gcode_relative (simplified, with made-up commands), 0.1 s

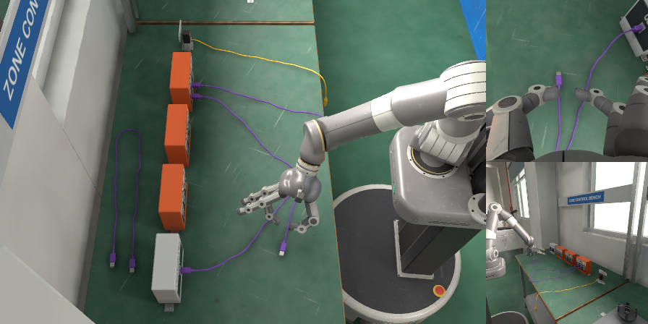R 472 226 927, 25 58 -77, 96 -26 11, 23, tips 0 -24 158, 30 123 158, 0 22 160, -30 124 157. Camera 547 765 2192, 4 -50 -87, -100 -8 1

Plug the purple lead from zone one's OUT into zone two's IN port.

G91 G1 X-1.6 Y3.0 Z-9.6 A0.0 B0.0 C0.4 S22.9
